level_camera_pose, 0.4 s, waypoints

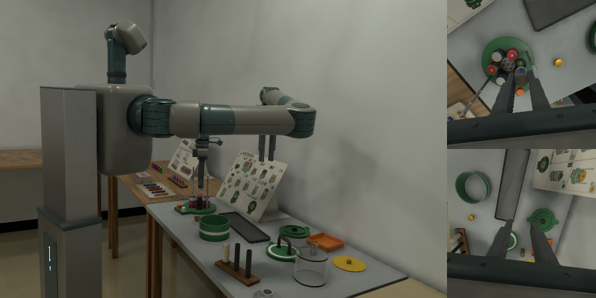R 190 269 1449, 0 100 0, 87 0 50, 37. L -90 434 1653, 0 100 -1, 12 -1 -99, 25. Base. Camera 1348, 1 16 99, 100 -4 0
R548567612500600500587500550037 L477609663500600499512499401025 B500500500

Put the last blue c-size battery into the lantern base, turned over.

R547567612 L477625663500600500512500401000
